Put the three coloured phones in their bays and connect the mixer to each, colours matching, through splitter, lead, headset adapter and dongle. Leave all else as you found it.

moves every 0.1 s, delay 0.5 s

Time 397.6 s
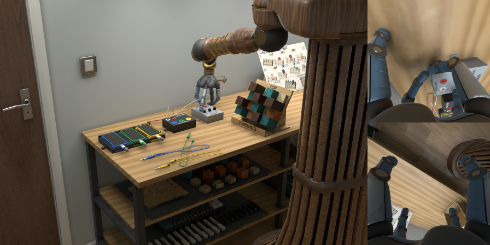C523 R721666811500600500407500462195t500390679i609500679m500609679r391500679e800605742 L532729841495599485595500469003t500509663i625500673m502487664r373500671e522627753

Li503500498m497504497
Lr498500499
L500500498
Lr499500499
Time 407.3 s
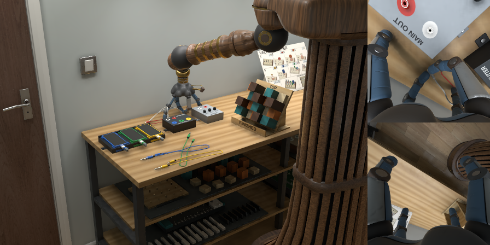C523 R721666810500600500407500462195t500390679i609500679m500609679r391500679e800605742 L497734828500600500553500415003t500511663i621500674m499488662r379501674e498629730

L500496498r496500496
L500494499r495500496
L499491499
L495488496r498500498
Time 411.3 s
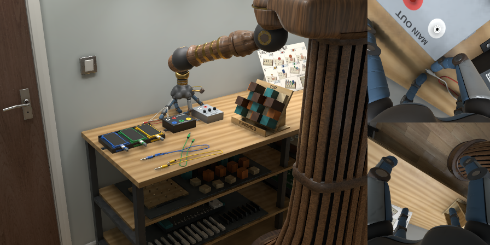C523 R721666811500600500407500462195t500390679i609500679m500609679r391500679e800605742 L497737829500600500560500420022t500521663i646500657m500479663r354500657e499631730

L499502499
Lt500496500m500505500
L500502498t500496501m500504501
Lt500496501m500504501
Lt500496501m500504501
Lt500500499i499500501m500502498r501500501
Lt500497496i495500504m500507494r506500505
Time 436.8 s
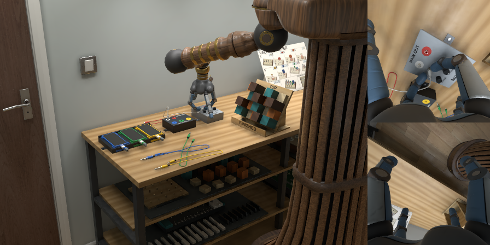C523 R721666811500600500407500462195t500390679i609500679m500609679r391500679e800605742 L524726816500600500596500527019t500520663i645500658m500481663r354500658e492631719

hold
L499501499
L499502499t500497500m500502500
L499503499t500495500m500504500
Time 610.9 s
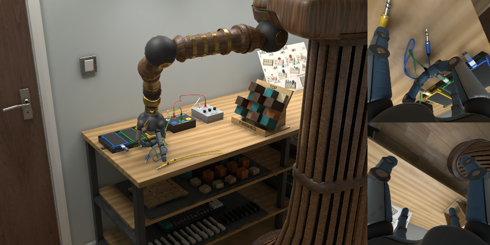C523 R721666810500600500407500462195t500390679i609500679m500609679r391500679e800606743 L460726706493599511416500446002t500510662i626500673m499489662r385500677e480594616

L500506501t500496498m501506496
L499506501t500497498i496500502m501505497r499500500
L499506501t500498498i500500499m501504497r497500499
L500505500i504500498r494500498
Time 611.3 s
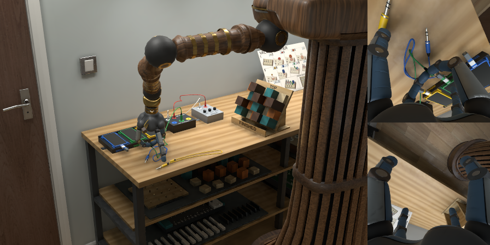C523 R721666810500600500407500462195t500390679i609500679m500609679r391500679e800606743 L460726706493599511416500446002t500510662i623500674m499489662r385500677e480594616

L500505500i508500496m501503497r493500497
L499505501t500498499i509500495m501503498r492500496
L500504501i509500495r493500496
Li508500496m500503498r493500496
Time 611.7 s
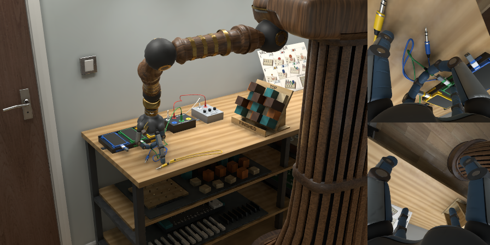C523 R721666810500600500407500462195t500390679i609500679m500609679r391500679e800606743 L460729707493599511416500446002t500510663i617500677m499488663r384500676e480597617

L500502499i506500497r495500497
Li504500497r496500497
Li503500498r497500498
Li503500498r497500498
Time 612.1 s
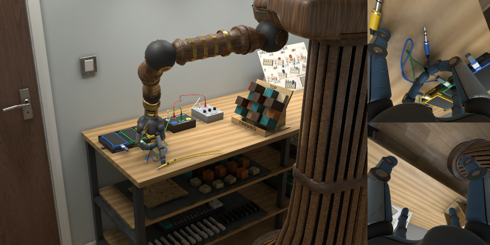C523 R721666810500600500407500462195t500390679i609500679m500609679r391500679e800606743 L459731708492599511416499446003t500511663i624500673m500488663r375500672e480598618

hold
Li501500499
L501499499r499500499
Li501500499m500502498
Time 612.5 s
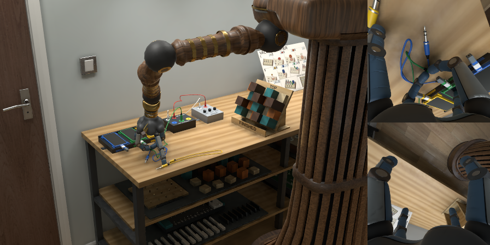C523 R721666810500600500407500462195t500390679i609500679m500609679r391500679e800606743 L459731708493599511416500446003t500511663i631500669m500488663r369500668e480599618

hold
hold
hold
L501495499
L501491500
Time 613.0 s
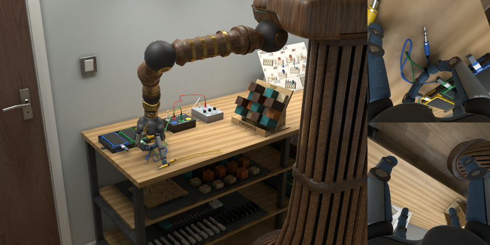C523 R721666810500600500407500462195t500390679i609500679m500609679r391500679e800606743 L459732707493599511416500446003t500511663i634500667m500488663r366500667e480599618

L501490500
L501491500
L501491499
L501491499
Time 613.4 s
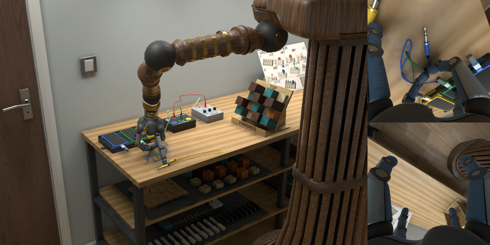C523 R721666810500600500407500462195t500390679i609500679m500609679r391500679e800606743 L459731707493599511416500446003t500510663i635500666m500488663r366500666e480599618

L501494500
hold
L501499500
hold
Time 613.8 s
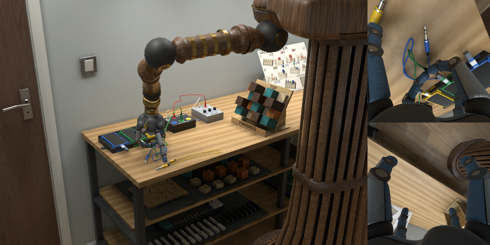C523 R721666810500600500407500462195t500390679i609500679m500609679r391500679e800606743 L460727708492599511416499446003t500510663i635500666m500488663r365500666e480596617

hold
hold
hold
hold
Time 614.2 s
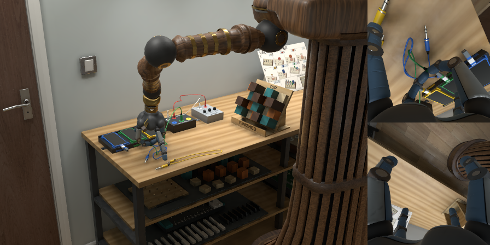C523 R721666810500600500407500462195t500390679i609500679m500609679r391500679e800606743 L460725708492599511416499446003t500510663i635500666m500488663r365500666e480594617

hold
hold
hold
L501494499
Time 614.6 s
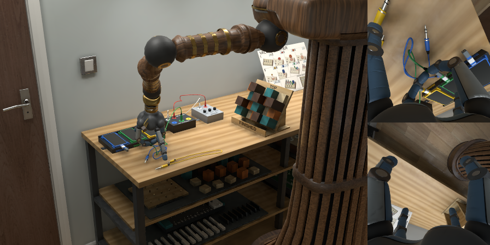C523 R721666810500600500407500462195t500390679i609500679m500609679r391500679e800606743 L460725708493599511416500446003t500510663i635500666m500488663r365500666e480594617

L501489499
L500487499
L500488499
L500492499
hold
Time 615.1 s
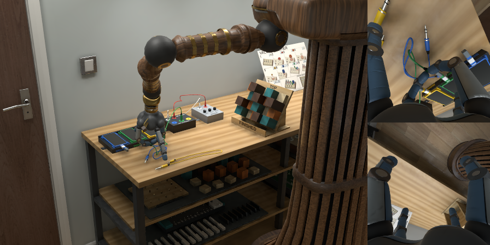C523 R721666810500600500407500462195t500390679i609500679m500609679r391500679e800606743 L460725708493599511416500446003t500510663i635500666m500488663r365500666e480594617

hold
hold
hold
L499504502500499500500
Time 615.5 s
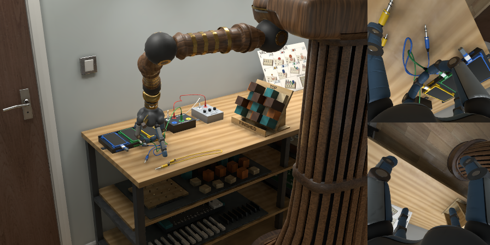C523 R721666810500600500407500462195t500390679i609500679m500609679r391500679e800606743 L460721708492599511416499446003t500510663i635500666m500488663r365500666e480591616

L497509505500498500500e496507508
L496511507500498500500e495509511
L496511506500498500500e496509509
L498509504
L499507502501499500500
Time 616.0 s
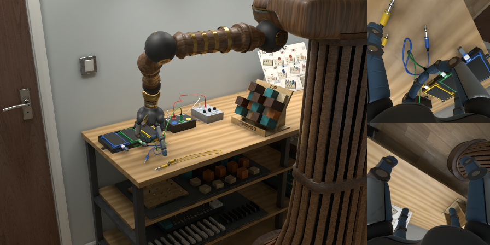C523 R721666810500600500407500462195t500390679i609500679m500609679r391500679e800606743 L459720708492599511416500446003t500510663i635500666m500488663r365500666e480590616

L500505501
L500504500
L500504500m499502499r499500500
L500503499
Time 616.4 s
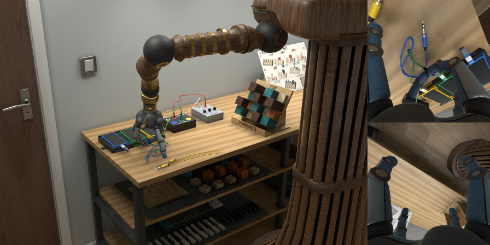C523 R721666810500600500407500462195t500390679i609500679m500609679r391500679e800606743 L458725711493599510418500443003t500510663i635500666m500488663r365500666e479594620

L501503499
L501503499
Lt500499499r499500499
hold
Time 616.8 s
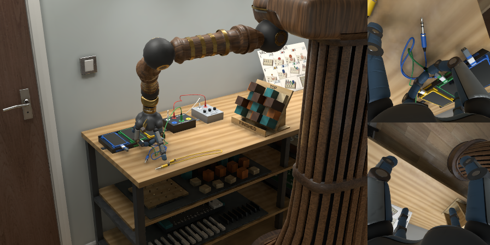C523 R721666810500600500407500462195t500390679i609500679m500609679r391500679e800606743 L458728711493599511418500443003t500510663i635500666m500488663r365500666e478597620

L500500500
Lr501500500
hold
hold
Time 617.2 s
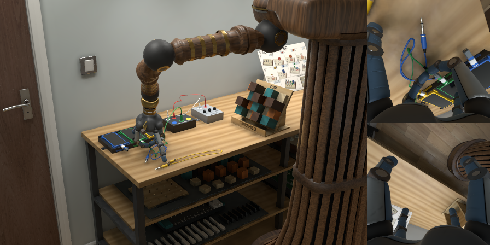C523 R721666810500600500407500462195t500390679i609500679m500609679r391500679e800606743 L457729711493599511418500443003t500510663i635500666m499488663r364500666e478598621

hold
hold
hold
hold
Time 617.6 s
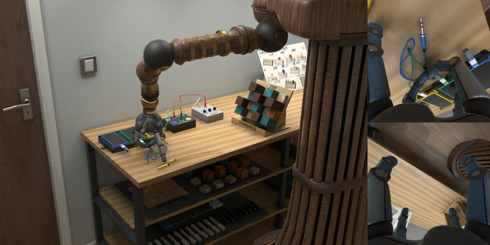C523 R721666810500600500407500462195t500390679i609500679m500609679r391500679e800606743 L457730711493599511418500443003t500510662i635500666m499488663r364500666e478598621

hold
hold
hold
hold
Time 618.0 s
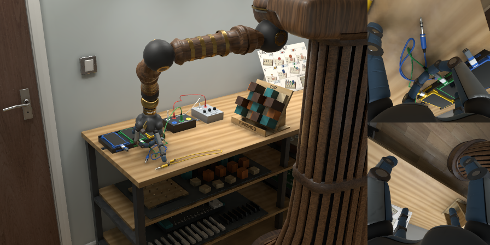C523 R721666810500600500407500462195t500390679i609500679m500609679r391500679e800606743 L457730711493599511418500443003t500510663i635500666m499488663r365500666e478598621

Lt500497498i501500500m501506497
Lt500495496i496500503m501510494r504500503
Lt500493494i492500505m501512491r506500504
Li492500505r508500505
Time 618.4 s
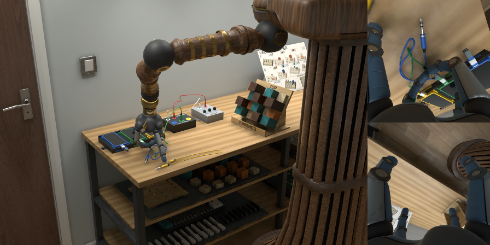C523 R721666810500600500407500462195t500390679i609500679m500609679r391500679e800606743 L457730711493599511418500443003t500510663i635500666m499488663r365500666e478598621

Lt500492494i492500505m501513490r508500505
L501500499i492500505r508500505
L502499497i492500504r508500504
L504499495i494500503r509500504
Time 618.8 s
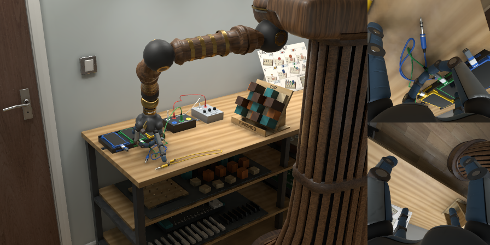C523 R721666810500600500407500462195t500390679i609500679m500609679r391500679e800606743 L457730712493599511418500443003t500510663i634500667m499488663r367500667e478598621

L504498494
L504499494i496500502r504500502
L503500494
L502502495
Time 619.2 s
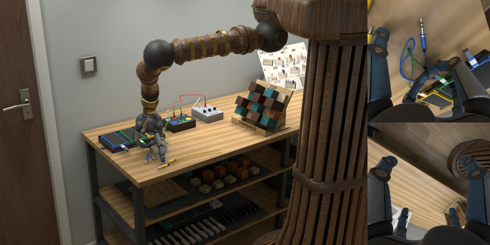C523 R721666810500600500407500462195t500390679i609500679m500609679r391500679e800606743 L458730711493599511418500443003t500510663i623500674m499488663r376500673e478598621

L501503497
L500503498
hold
hold
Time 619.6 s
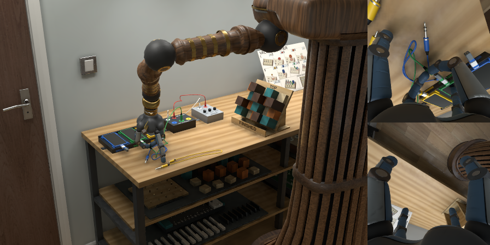C523 R721666810500600500407500462195t500390679i609500679m500609679r391500679e800606743 L459729709493599511418500443003t500510663i618500676m499488663r383500676e479598619

hold
hold
hold
hold
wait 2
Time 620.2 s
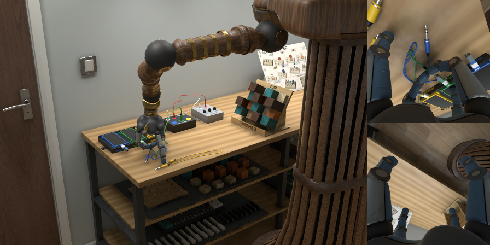C523 R721666810500600500407500462195t500390679i609500679m500609679r391500679e800606743 L459730708493599511418500443003t500510663i617500677m499488663r382500675e480598618

L500504499
L499505499
hold
L499506498
hold
hold
hold
hold
hold
L498507498
L497508498
L498509498
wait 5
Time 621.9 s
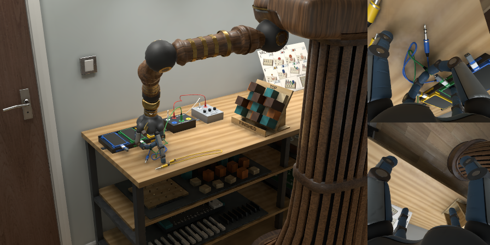C523 R722666810500600500407500462195t500390679i609500679m500609679r391500679e800606743 L459730708492599511418500443003t500510663i618499676m499488663r382499675e480599618

hold
hold
L499507498t500494495i497501501m501511492
L499505498t500494496m501510493
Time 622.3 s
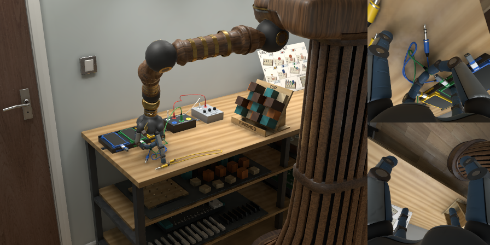C523 R722666810500600500407500462195t500390679i609500679m500609679r391500679e800606743 L459730708492599511418500443003t500510663i618499676m499488663r382499675e480599618

L500503498t500495496m501509493
L500501498m501508494
Lt500496497
Lm501507495
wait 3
Li499501501
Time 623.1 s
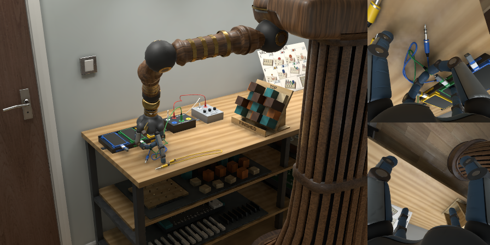C523 R721666810500600500407500462195t500390679i609500679m500609679r391500679e800606743 L459730708492599512418500443003t500510663i617499676m499488663r382499675e480598618

hold
Li500501500r501501501
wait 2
L500500499t500497497i501501500m501506496r500501500
Li502501499r499501499
L500500499i503501498m501505496r498501499
Lt500497498i504500498r497501499
Li504500498m501505497r496501498
Li504500498
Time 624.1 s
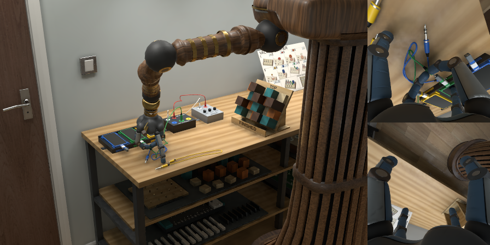C523 R721666810500600500407500462195t500390679i609500679m500609679r391500679e800606743 L459730708492599512418500443003t500510663i617499676m499488663r382499676e480598617

Lr497500499
hold
Li502500499r498500499
hold
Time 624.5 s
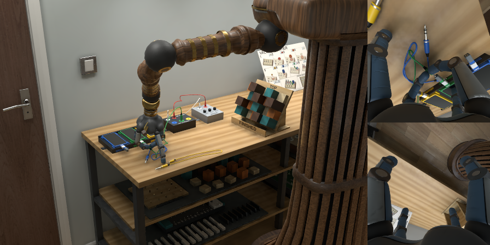C523 R721666810500600500407500462195t500390679i609500679m500609679r391500679e800606743 L459730708493599511418500443003t500510663i621500674m499488663r379500674e480598617

hold
L501499500
L500499501
hold
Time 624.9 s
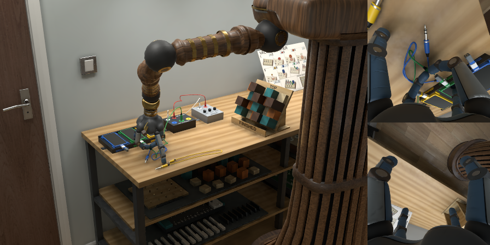C523 R721666810500600500407500462195t500390679i609500679m500609679r391500679e800606743 L459730708493599511418500443003t500510663i625500673m500488663r375500673e480598618

L500500501
hold
L501501501
hold
L500500501
hold
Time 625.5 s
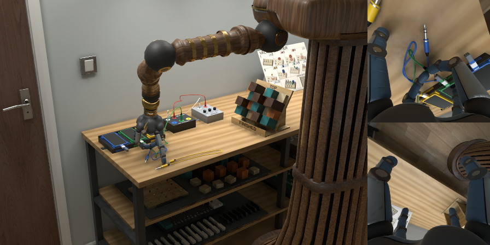C523 R721666810500600500407500462195t500390679i609500679m500609679r391500679e800606743 L459730709493599511418500443003t500511663i625500672m500488663r375500672e480598618

L499500501
L499499501
L499499501
Li501500499m499504497
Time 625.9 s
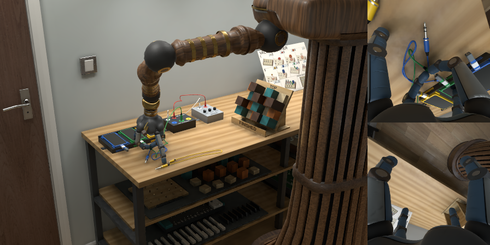C523 R721666810500600500407500462195t500390679i609500679m500609679r391500679e800606743 L459730709493599511418500443003t500511663i625500672m500488663r375500672e479599619

hold
hold
hold
hold
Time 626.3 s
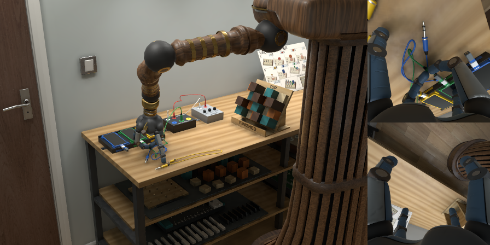C523 R721666810500600500407500462195t500390679i609500679m500609679r391500679e800606743 L458730710493599511418500443003t500510663i625500672m500488663r374500672e479599619

hold
L501500501
L500500501
hold
L500499501
hold
L499500501
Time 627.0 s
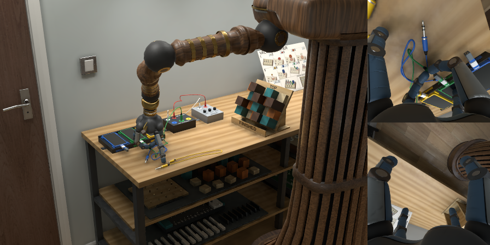C523 R721666810500600500407500462195t500390679i609500679m500609679r391500679e800606743 L458730710493599511418500443003t500510663i626500671m500488663r374500672e479599619

L500500500
hold
hold
hold
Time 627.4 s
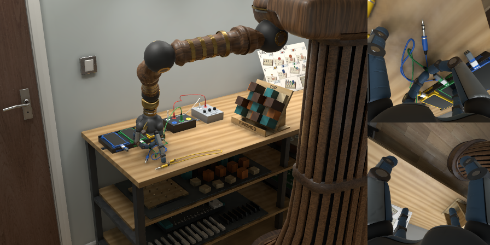C523 R721666810500600500407500462195t500390679i609500679m500609679r391500679e800606743 L458730711493599511418500443003t500510663i626500671m500488663r374500672e479599620

L500501500500499500500
L500502500500498500500
L500502500500498501500
L500503500500498500500
L500502500500498500500
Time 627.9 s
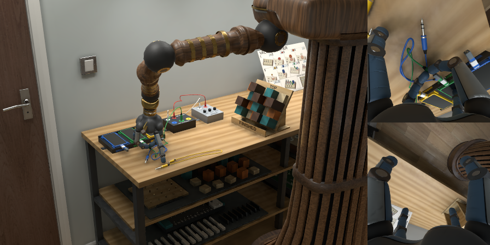C523 R721666810500600500407500462195t500390679i609500679m500609679r391500679e800606743 L458730711493599511418500443003t500510663i626500671m499488663r374500672e479599620

hold
hold
L501504500500498500500t500495496i501499500m498508495r499501499
L501506500500496500500t500487489i502499499m498519484r498501499
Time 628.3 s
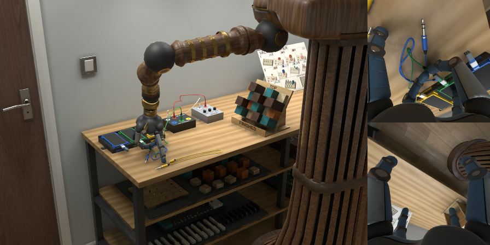C523 R721666810500600500407500462195t500390679i609500679m500609679r391500679e800606743 L458731711492599511419500441003t500510663i626501671m500488663r374500672e479600620

Lt501479480i500499501m499531469r500501500
L501505500t501475474i494499504m499536460r506501503
L501505500501499500500i492499505r508501505
Lt501475474r508501505
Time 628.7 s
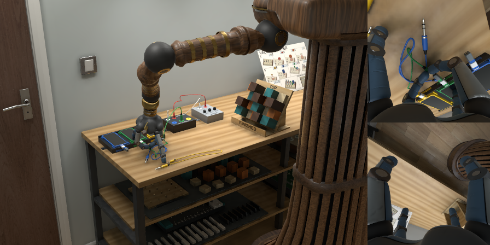C523 R721666810500600500407500462195t500390679i609500679m500609679r391500679e800606743 L457731711492599511420500440003t500510663i627501671m500488663r373499671e479600620

Li492498505r508501505
hold
L501505500
hold
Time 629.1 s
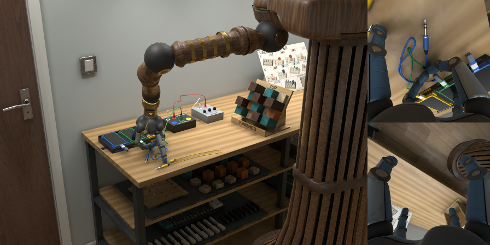C523 R721666810500600500407500462195t500390679i609500679m500609679r391500679e800606743 L458731711491599510422499438003t500510663i629502670m499488663r371499670e479601621

hold
L501506501501497500500e500505501
L500506502501495500500e499504503
L500506503501494500500t500475475m501537459e500507502
L499506504501493500500
L499507504501494500500r509503505
L498507504501495500500
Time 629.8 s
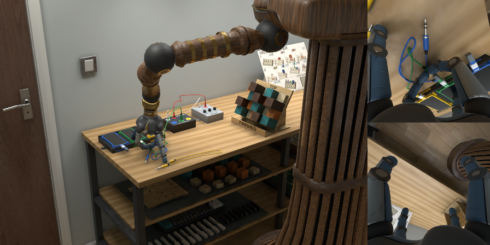C523 R721666810500600500407500462195t500390679i609500679m500609679r391500679e800606743 L458731711491599510422499438003t500510663i629502671m499488663r371500670e479601621

L497507504501498500500
L495507504501501500500
hold
Li492499505r509502505
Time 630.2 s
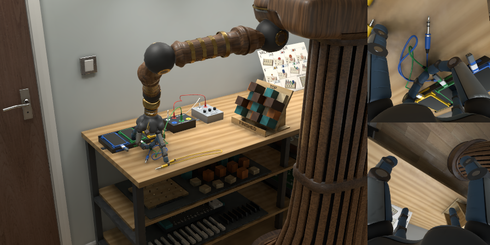C523 R721666810500600500407500462195t500390679i609500679m500609679r391500679e799605743 L458731712491599510426500433003t500510663i629503671m500488664r372497671e478601621

hold
hold
L497506504500498499500i493499504
L497505505500496499500
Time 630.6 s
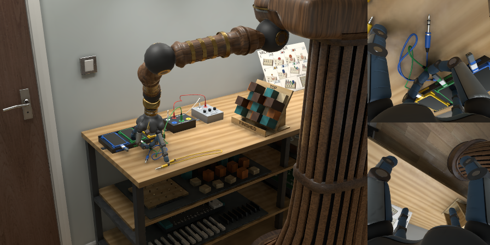C523 R722666810500600500407500462195t500390679i609500679m500609679r391500679e799605743 L458731712491599510425500434002t500510663i630501670m500488664r374498672e478602622

L496505506500495500500
L496504506500495500500i492498505
L496504504
L496505503499499499500
L495505502499502499500
L494505503500504499500t500474472i494499504m497535460r505502502
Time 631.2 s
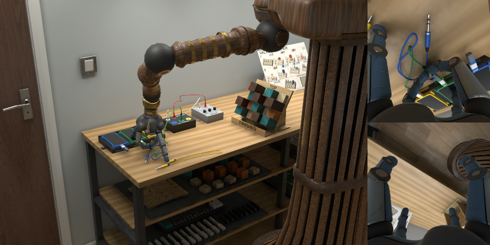C523 R722666810500600500407500462195t500390679i609500679m500609679r391500679e800605743 L458731713491599510426500432002t500510663i630502670m500488664r375497672e478602622

hold
L495505504499500499500
L495505506499498499500i497502502r505500502
L494505506499497499500
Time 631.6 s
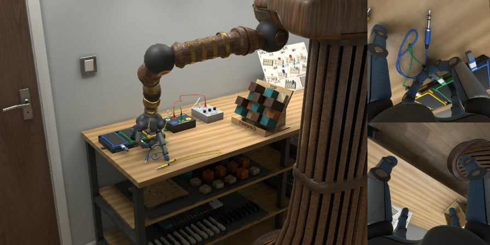C523 R721666810500600500407500462195t500390679i609500679m500609679r391500679e800605743 L457731714489599510428500431002t500511664i630501670m503490663r379498675e478602622

L494505506
hold
L495505505499499499500t500474473i498500501
hold
